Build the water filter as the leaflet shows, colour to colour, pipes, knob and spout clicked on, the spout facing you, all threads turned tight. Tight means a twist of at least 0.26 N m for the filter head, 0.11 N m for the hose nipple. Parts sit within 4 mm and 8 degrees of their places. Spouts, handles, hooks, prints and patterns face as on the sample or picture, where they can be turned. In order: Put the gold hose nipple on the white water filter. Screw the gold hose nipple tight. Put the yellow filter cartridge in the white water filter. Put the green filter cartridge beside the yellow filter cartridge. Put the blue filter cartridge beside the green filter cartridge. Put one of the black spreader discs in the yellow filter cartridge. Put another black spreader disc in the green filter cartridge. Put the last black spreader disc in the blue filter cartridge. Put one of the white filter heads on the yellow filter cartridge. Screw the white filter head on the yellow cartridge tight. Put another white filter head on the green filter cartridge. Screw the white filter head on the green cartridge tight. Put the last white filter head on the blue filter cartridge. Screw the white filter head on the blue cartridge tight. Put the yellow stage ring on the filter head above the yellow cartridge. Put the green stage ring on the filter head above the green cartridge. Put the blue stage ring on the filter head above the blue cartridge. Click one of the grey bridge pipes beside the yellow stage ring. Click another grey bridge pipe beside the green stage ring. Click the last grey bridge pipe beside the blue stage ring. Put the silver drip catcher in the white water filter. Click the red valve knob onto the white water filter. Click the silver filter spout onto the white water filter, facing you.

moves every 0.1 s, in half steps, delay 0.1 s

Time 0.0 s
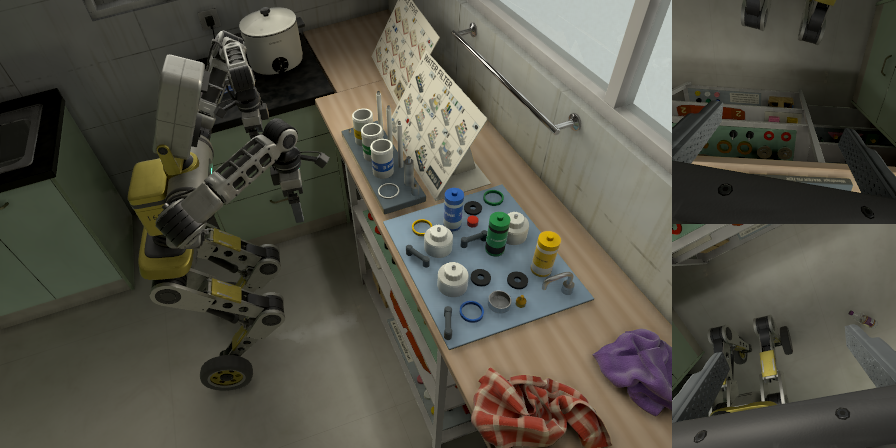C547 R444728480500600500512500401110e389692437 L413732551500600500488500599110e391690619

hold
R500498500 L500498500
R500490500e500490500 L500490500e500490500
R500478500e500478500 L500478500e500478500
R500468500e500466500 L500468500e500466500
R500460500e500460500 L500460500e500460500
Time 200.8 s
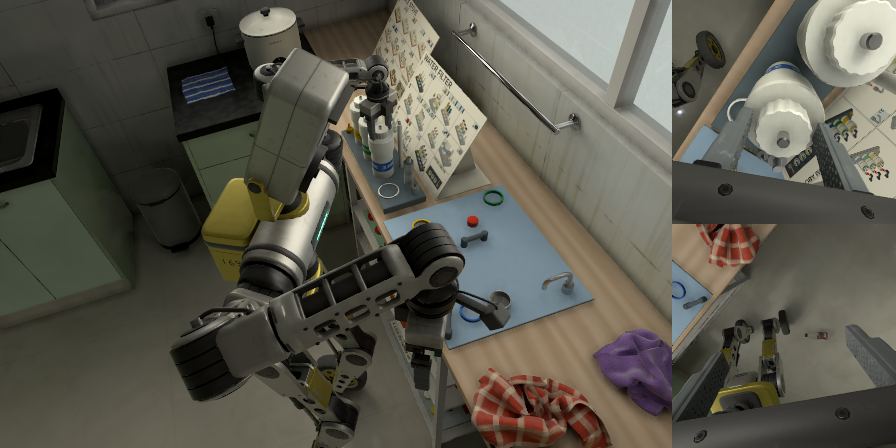C547 R507674344500600500472500404110e440638327 L502745564500600500569500572058e431682550

hold
L500500500500500500483
hold
L500500500
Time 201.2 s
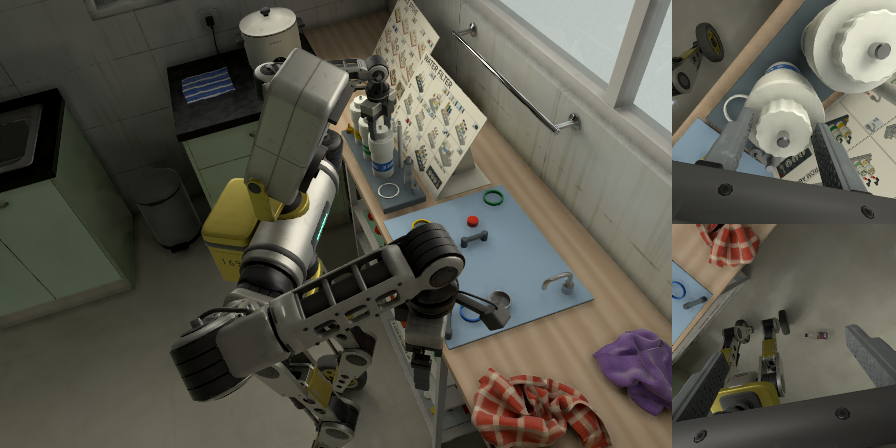C547 R507674344500600500472500404110e440638327 L502745563500600500568500573046e432682550

hold
L501500502500508500500e498510501
L501500502500544500500e498512501
L501500502500582500500
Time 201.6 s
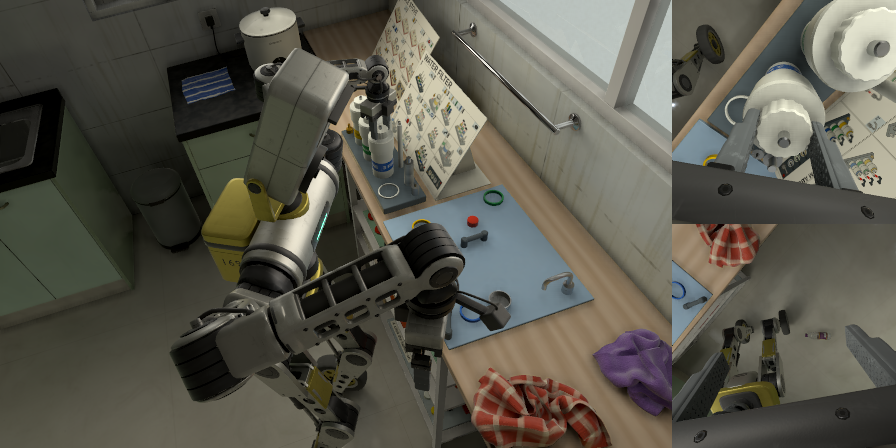C547 R507674344500600500472500404110e440638327 L502745563500600500577500563046e431684550

L501500502500602500500e500504500
L501500502500606500500
L501500502500606500500e498512501
L501500502500606500500
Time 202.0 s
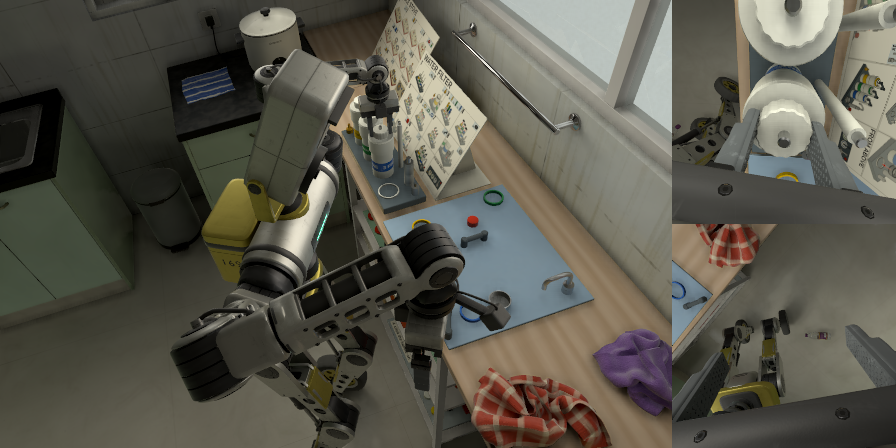C547 R507674344500600500472500404110e440638327 L502745563500600500600500492046e431685550

L501500502500606500500e498510501
L501500502500606500500
L501500502500606500500
L501500502500606500500e500504500
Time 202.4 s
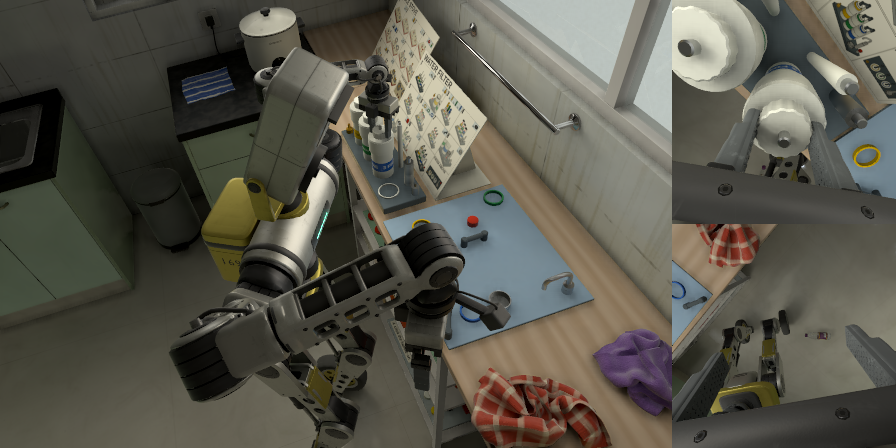C547 R507674344500600500472500404110e440638326 L502745563500600500572500430046e431686550

L501500502500604500500
L501500502502604499500e500508500
L501500502502606499500
L501500502502606499500e500506500
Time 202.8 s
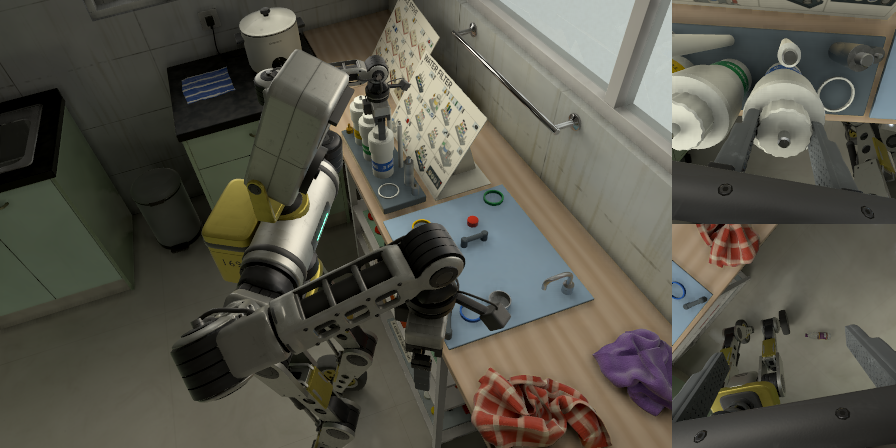C547 R507674344500600500472500404110e440638327 L502745563500600499502499400046e431687550

L501500502502606499500
L501500502502606499500e500506500
L501500502502604499500
L501500502502604499500e500506500
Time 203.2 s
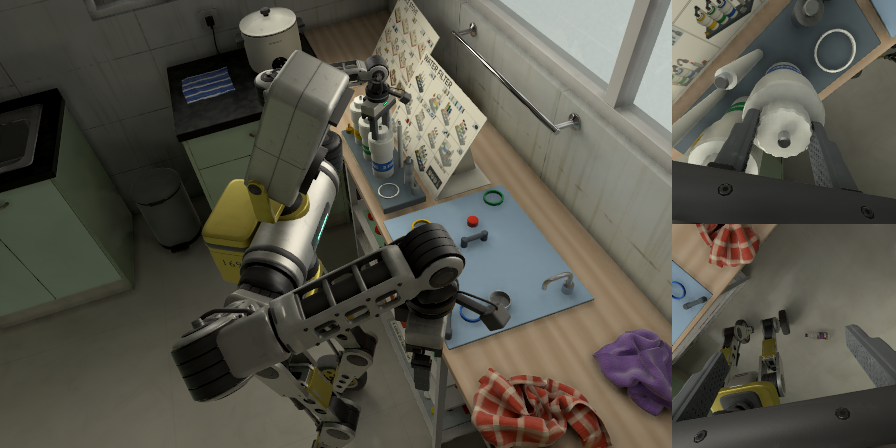C547 R507674344500600500472500404110e440638327 L502745563500600499424499435046e431688550

L501500502502606499500
L501500502502606499500e497506499
L501500502502606499500
L501500502502606499500e497504499
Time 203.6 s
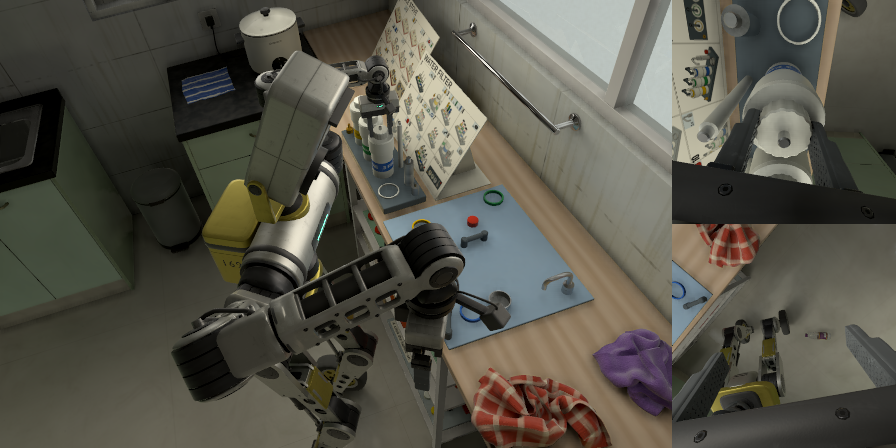C547 R507674344500600500472500404110e440639327 L502745563499600500400499509046e431689550

L501500502501604497500
L501500502501604497500e497508499
L501500502501606497500
L501500502499598498500e497506499
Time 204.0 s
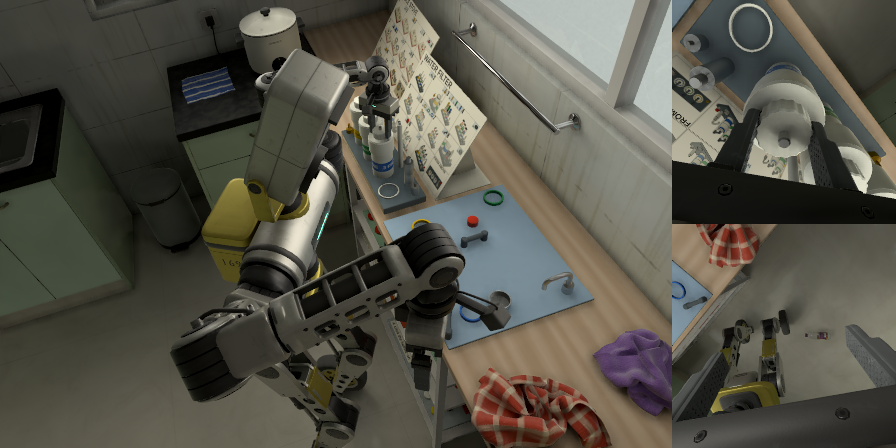C547 R507674344500600500472500404110e440637326 L502745563500600500436500577046e431689550

L501500502500562500500
hold
hold
hold
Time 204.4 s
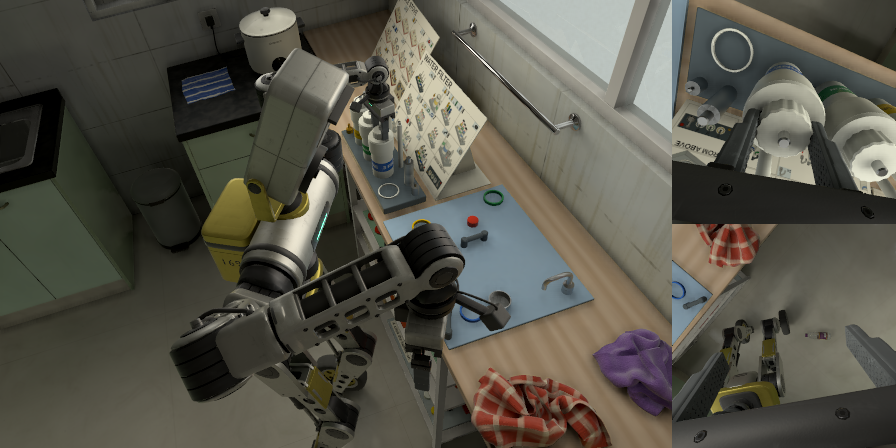C547 R507674344500600500472500404110e440638327 L502745563500600500459500591046e431690550

L501500502499500498512
hold
hold
hold
L499500498500474500500
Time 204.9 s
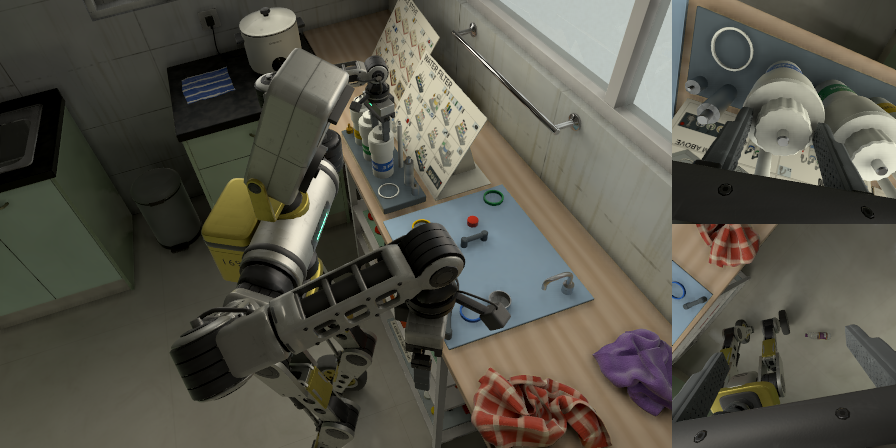C547 R507674344500600500472500404110e440638327 L502745564500600500459500591058e431690550

L499500498500432500500
L500500500500402500500e500498500
L500500500500394500500
L500500500500392500500e500498500
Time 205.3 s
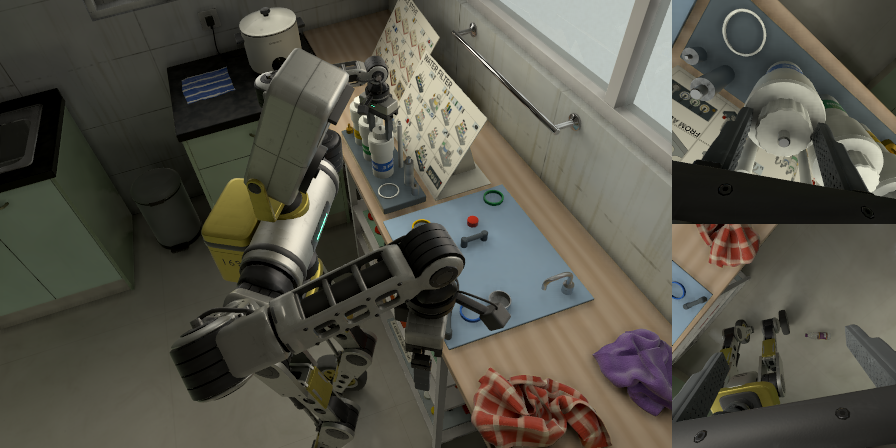C547 R507674344500600500472500404110e440638327 L502745564500600500418500558058e431689550

L500500500498392501500
L500500500498390501500e498504501
L500500500500390500500
L500500500500392500500
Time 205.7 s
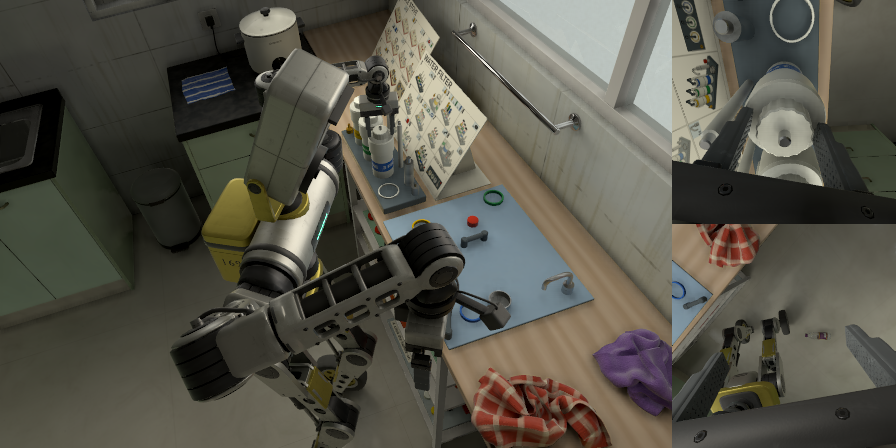C547 R507674344500600500472500404110e440637326 L502745564500600500402500480058e431689550

L500500500500392500500e500498500
L500500500500392500500
L500500500500392500500
L500500500500392500500e500500500
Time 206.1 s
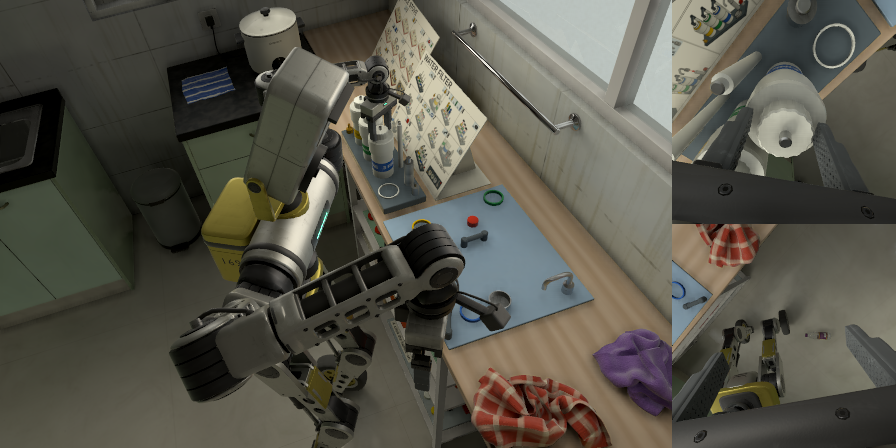C547 R507674344500600500472500404110e440638326 L502745564500600500447500416058e431687550

L500500500500392500500
L500500500500390500500
L500500500500390500500e500496500
L500500500502392499500
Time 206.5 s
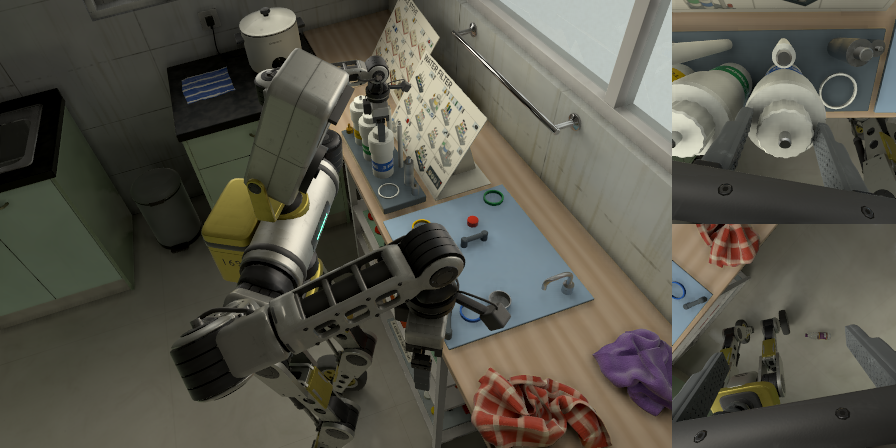C547 R507674344500600500472500404110e440638327 L502745564500600500515500401058e431687550

L500500500500392500500
L500500500500392500500e497498499
L500500500500392500500
L500500500500392500500
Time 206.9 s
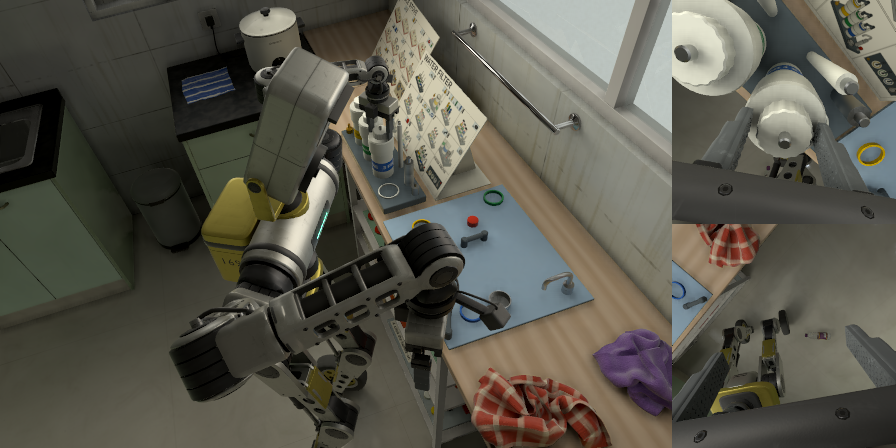C547 R507674344500600500472500404110e440637326 L502745564500600500587500451058e431686550

L500500500500390500500e502494499
L500500500500390500500
L500500500500392500500e500498500
L500500500500392500500
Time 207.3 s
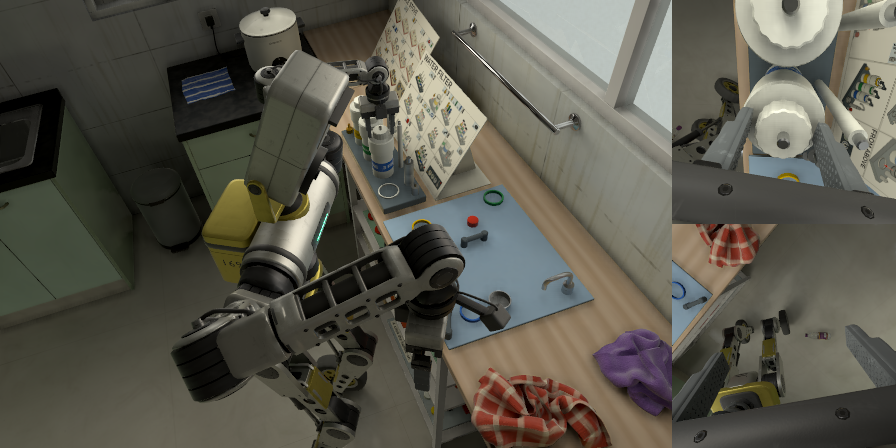C547 R507674344500600500472500404110e440638327 L502745564500600500595500530058e431684550

L500500500499392498500e502494499
L500500500500392500500
L500500500500392500500e500496500
L500500500500416500500
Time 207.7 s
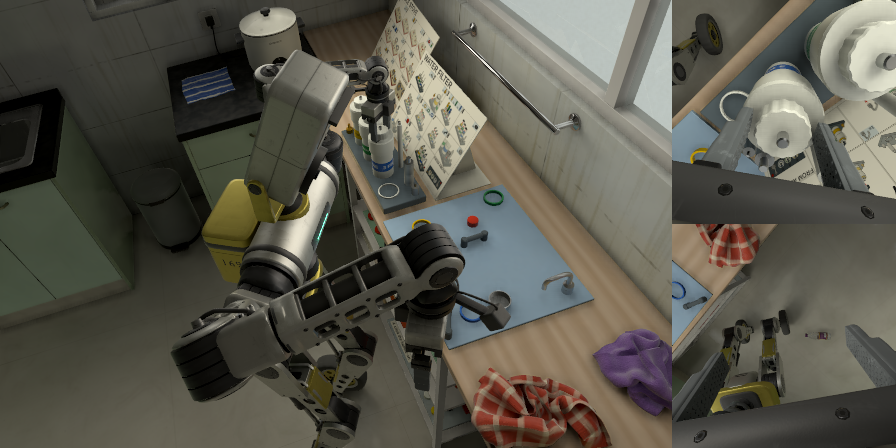C547 R507674344500600500472500404110e440638327 L502745564500600500553500585058e432683550

L500500500499458498500
hold
hold
L500500500500500500483
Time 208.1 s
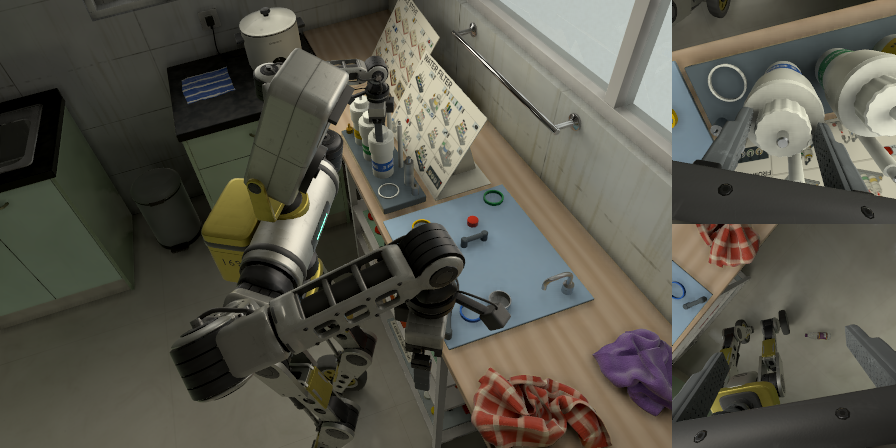C547 R507674344500600500472500404110e440638327 L502745564501600500517500599058e431682550

hold
hold
hold
L501500502501526502500
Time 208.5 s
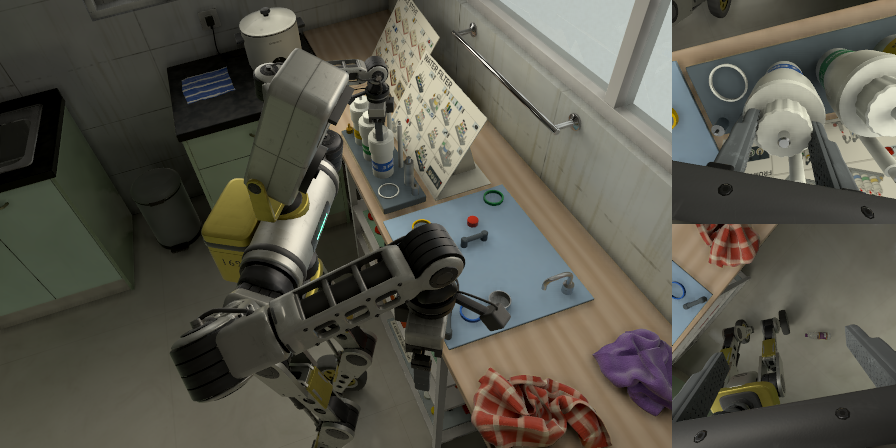C547 R507674344500600500472500404110e440638327 L502745563501600500517500599046e431682550

L501500502501568502500e501508502
L501500502500598500500
L501500502500610500500e498510501
L501500502502612499500
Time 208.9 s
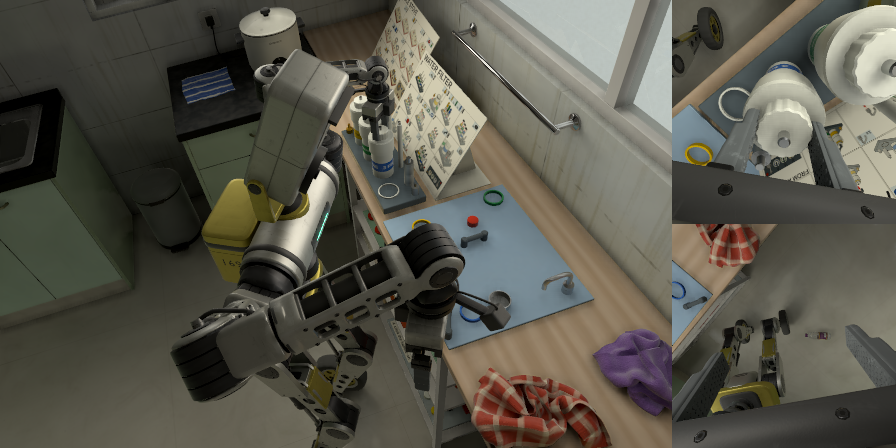C547 R507674344500600500472500404110e440638327 L502745563500600499572500570046e431684550

L501500502502610499500e500504500
L501500502502610499500e500506500
L501500502502610499500
L501500502502610499500e498510501
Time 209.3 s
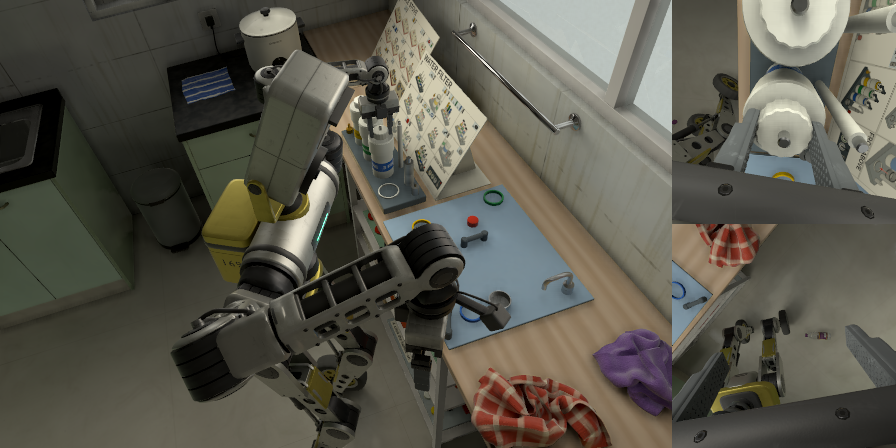C547 R507674344500600500472500404110e440638327 L502746563500600499600500495046e431685550

L501500502502610499500
L501500502502610499500e500506500
L501500502502610499500
L501500502502610499500e497506499
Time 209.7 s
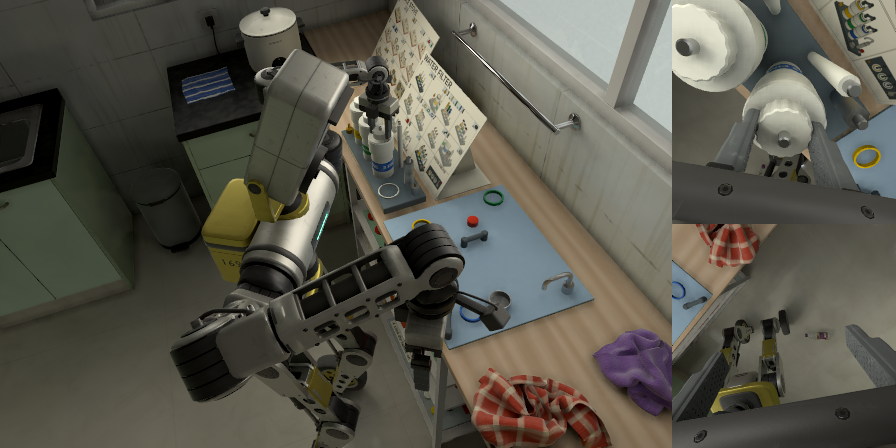C547 R507674344500600500472500404110e440638327 L502746563499600499572500431046e432686550

L501500502501610497500
L501500502501610497500e497508499
L501500502501610497500
L501500502501610497500e497510499
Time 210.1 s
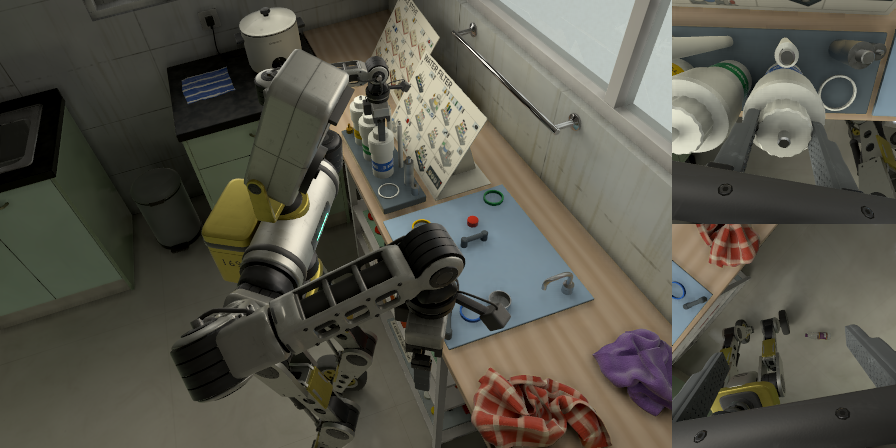C547 R507674344500600500472500404110e440638327 L502746563499600500498500400046e431687550

L501500502501610497500
L501500502500610500500e500504500
L501500502500610500500
L501500502500610500500e497504499
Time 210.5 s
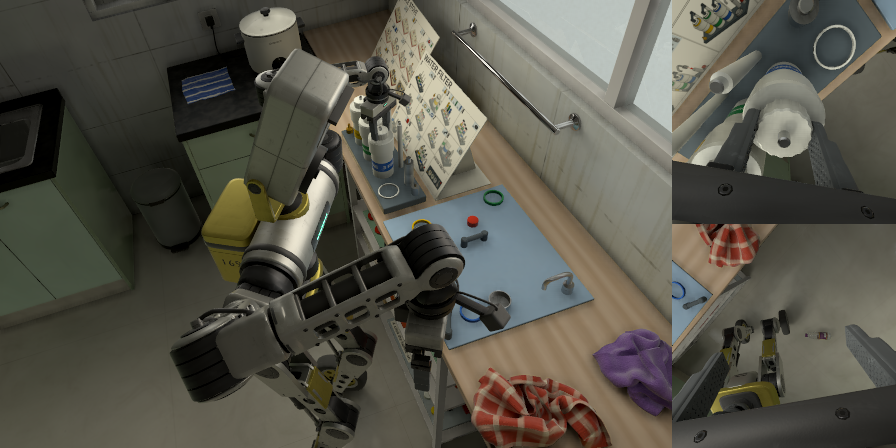C547 R507675344500600500472500404110e440638327 L502746564500600500426500433046e431688550

L501500502500610500500
L501500502500610500500e498508501
L500500500500610500500
L500500500500602500500
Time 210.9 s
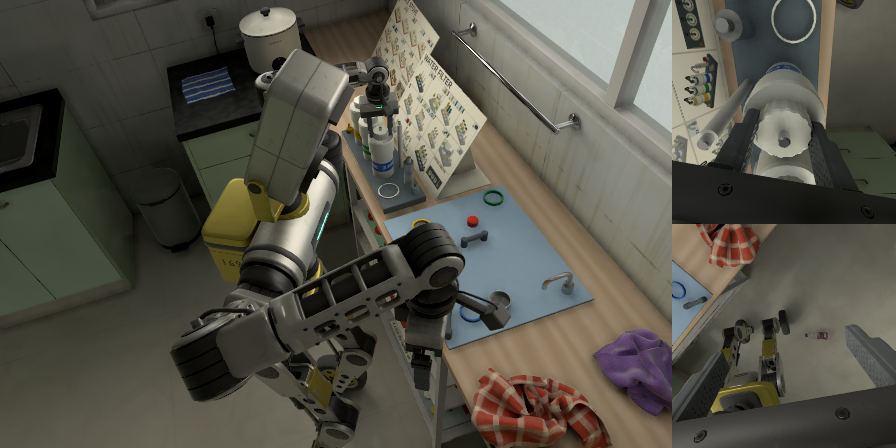C547 R507674344500600500472500404110e440637326 L502746564500600500402500518046e431689550

L500500500500588500500e500506500
L500500500500578500500
L500500500500578500500
L500500500500562500500
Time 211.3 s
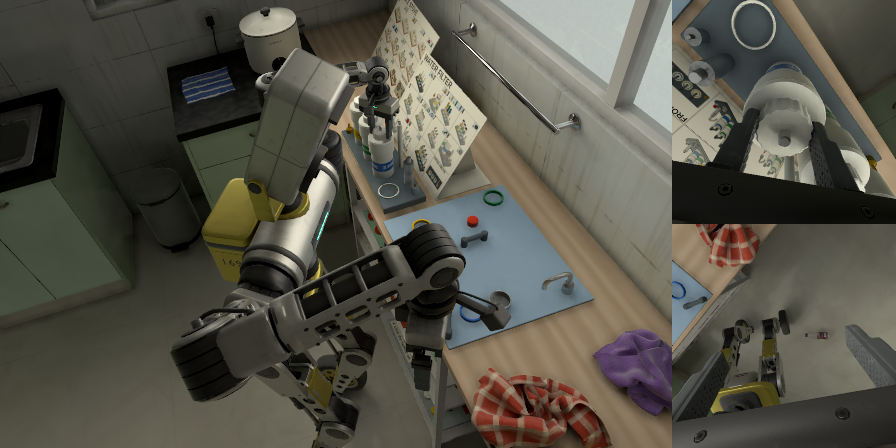C547 R507674344500600500472500404110e440638327 L502746564500600500423500563047e431690550

L499500498500532500500
L497500499500514500500
hold
hold
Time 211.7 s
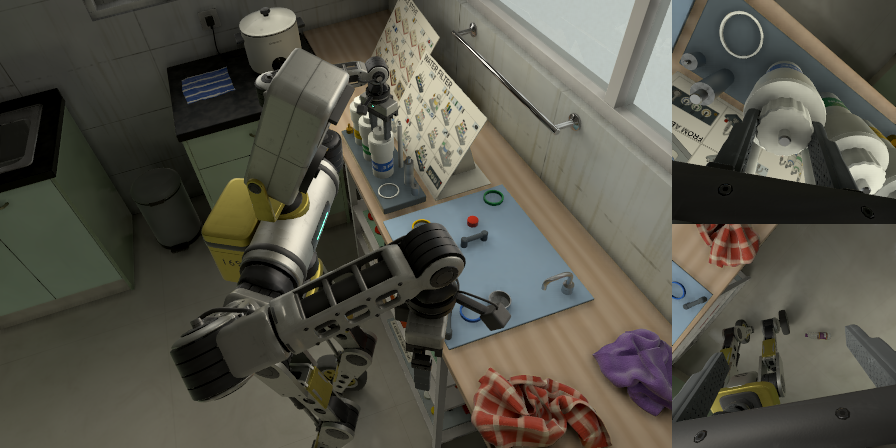C547 R507674344500600500472500404110e440638327 L502746564500600500436500577046e431689550

L499500498500506500514
hold
hold
hold
hold
